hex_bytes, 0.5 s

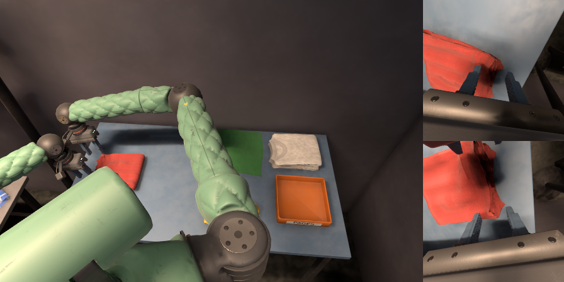R -520 1032 790, 24 96 -17, -96 26 7, 49. L -531 1033 672, 26 96 4, -96 26 9, 49. Base. Camera 1097, -1 77 63, 100 1 0

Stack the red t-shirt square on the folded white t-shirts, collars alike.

80B77A7C15148457BD82C7F67757C4522850818830800800800
